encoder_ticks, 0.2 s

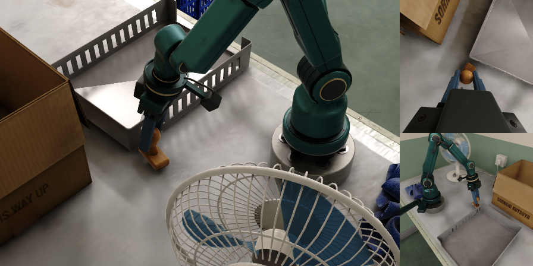R joints -15 15 126 -20 29 57, 287 0 817, 23 -11 -97, -42 -91 0, 29. Camera 178 750 1602, 2 -70 -72, -100 0 -2
1873,2219,3483,1820,2377,2698,29

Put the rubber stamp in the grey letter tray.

1880,2150,3397,1891,2520,2588,0
